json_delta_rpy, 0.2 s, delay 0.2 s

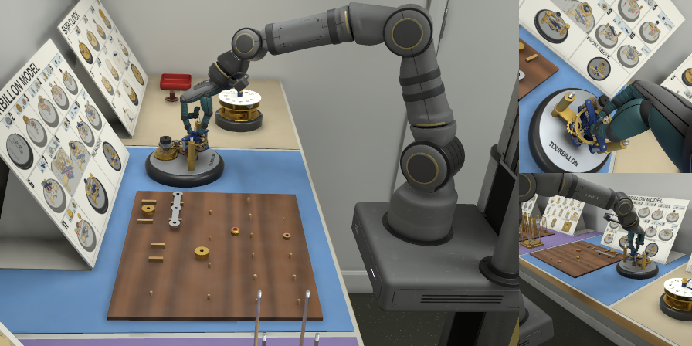R 539 -131 948, 2 8 -100, 99 -10 1, 4, tips 13 26 105, 13 48 106, 6 37 56. Base. Camera 509 1034 1477, -9 -88 -47, -100 6 6

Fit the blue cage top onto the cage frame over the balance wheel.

{"arm": {"position": {"x": 0.0, "y": -0.1, "z": 1.1}, "grip": 0.07, "thumb": {"thumb_x": 0.2, "thumb_y": -2.1, "thumb_z": 0.0}, "index": {"index_x": 0.0, "index_y": 3.0, "index_z": 0.1}}}
